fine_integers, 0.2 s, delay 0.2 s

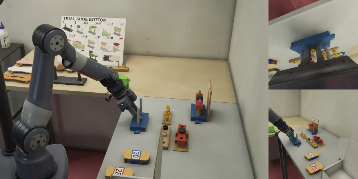R 498 170 38, 55 -18 -82, 32 95 1, 20. Base. Camera 287 -1069 821, 14 88 -46, 99 -15 0
49799,17013,3821,4203,24947,-1175,2036,0,0,0

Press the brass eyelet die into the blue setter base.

49806,16989,3627,4201,24938,-1175,3536,-7,-15,-1
